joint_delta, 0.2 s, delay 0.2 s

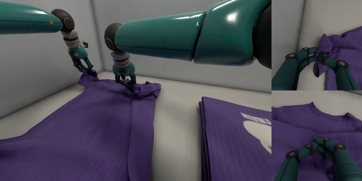R joints 80 -1 -58 50 34 -73 144, 596 130 55, 50 6 -87, 17 -98 3, 0, tips 0 -5 143, 12 5 145, -12 7 146. L joints 66 52 -43 62 -122 77 -76, 652 385 94, 34 10 -93, -7 -99 -13, 0, tips 0 5 142, 12 -7 145, -12 -6 144. Torso joints 480. Base. Head 10 30. Camera 197 16 259, 85 15 -50, 17 -99 0

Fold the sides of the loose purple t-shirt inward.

R500479498461496525490500t500510495i500492496m500491496 Lt500477486i500520490m500519490 B500500500 E500500
